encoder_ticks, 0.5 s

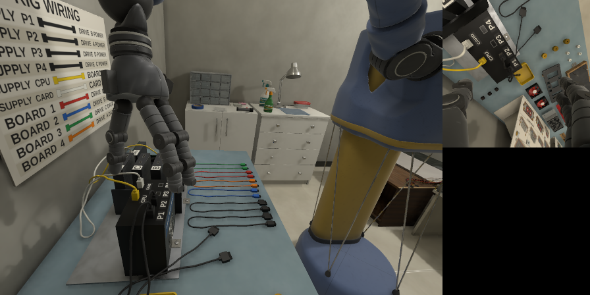R joints 154 44 120 82 27 44 74, 484 -1001 1051, 24 9 -97, 53 82 20, 147, tips 0 -86 179, 15 83 181, -15 83 181. Torso joints 685. Base. Camera 787 -902 1231, -91 9 -41, 7 100 7
3800,2544,3409,2986,2354,2553,2894,147,0,-86,179,15,83,181,-15,83,181,685,0,0,2048

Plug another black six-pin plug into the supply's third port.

3788,2513,3393,3021,2384,2555,2829,141,0,-80,176,15,78,178,-15,79,178,685,0,0,2048
